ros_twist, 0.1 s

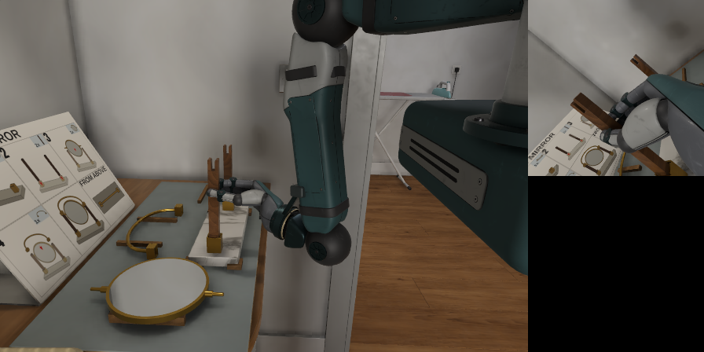R 339 463 166, -5 99 12, 100 4 6, 9, tips 15 34 124, 21 58 125, 4 58 125. Base. Camera -294 343 417, 94 4 -33, 5 -100 2

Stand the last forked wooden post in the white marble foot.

twist: {linear: {x: 0.000, y: 0.003, z: -0.073}, angular: {x: 0.00, y: 0.00, z: 0.00}}
gripper: {position: 0.000}
thumb: {thumb_x: 0.000, thumb_y: 0.000, thumb_z: 0.000}
index: {index_x: 0.000, index_y: 0.000, index_z: 0.000}
middle: {middle_x: 0.000, middle_y: 0.000, middle_z: 0.000}
cmd_vel: {linear: {x: 0.000, y: 0.000}, angular: {z: 0.00}}
